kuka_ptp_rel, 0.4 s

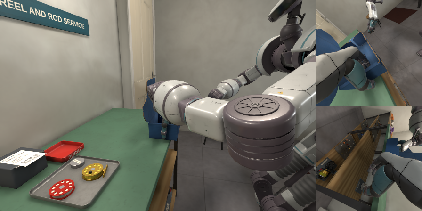R joints 26 74 -32 135 21 -30 -24, 543 -268 790, 71 -18 -68, 19 98 -7, 56, tips 21 20 153, 30 96 155, 6 96 154. L joints 93 46 -73 104 88 -67 -39, 665 100 848, 5 13 -99, 1 99 13, 48, tips 21 -23 153, 30 -90 155, 6 -93 154. Torso joints 423. Base. Camera 518 856 1211, 23 -94 -27, -97 -23 -1

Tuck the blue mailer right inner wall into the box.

R: PTP_REL {A1 -5.76, A2 -5.77, A3 5.25, A4 -4.25, A5 -12.69, A6 5.70, A7 1.25}
L: PTP_REL {A1 0.01, A2 0.05, A3 0.01, A4 0.09, A5 -0.02, A6 0.01, A7 0.05}
L: GRIP(50.7)
L: SET_thumb({thumb_x -0.1, thumb_y -2.6, thumb_z -0.4})
L: SET_index({index_x -1.0, index_y 7.3, index_z -0.8})
